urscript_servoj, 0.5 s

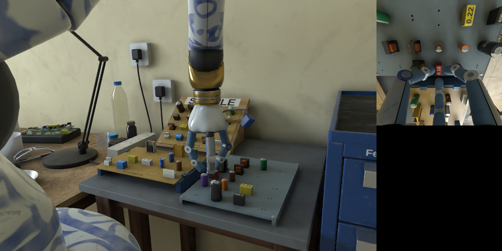R joints 24 44 35 102 -34 46 -122, 530 19 24, -1 -1 -100, -87 49 1, 22, tips 0 -19 146, 16 9 146, -17 9 146. Torso joints 511. Base. Camera -13 -245 277, 84 49 -24, 49 -87 -5
servoj([0.4137, 0.7607, 0.6158, 1.7782, -0.5919, 0.8055, -2.1322])
rq_move(216)
set_thumb([0.000, -0.019, 0.146])
set_index([0.016, 0.009, 0.146])
set_middle([-0.017, 0.009, 0.146])
set_torso([0.511])
set_base([0.000, 0.000, 0.0000])

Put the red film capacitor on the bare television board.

servoj([0.4107, 0.7664, 0.6116, 1.7777, -0.5961, 0.7995, -2.1297])
rq_move(231)
set_thumb([0.000, -0.015, 0.146])
set_index([0.012, 0.007, 0.146])
set_middle([-0.013, 0.007, 0.146])
set_base([0.000, 0.000, 0.0001])
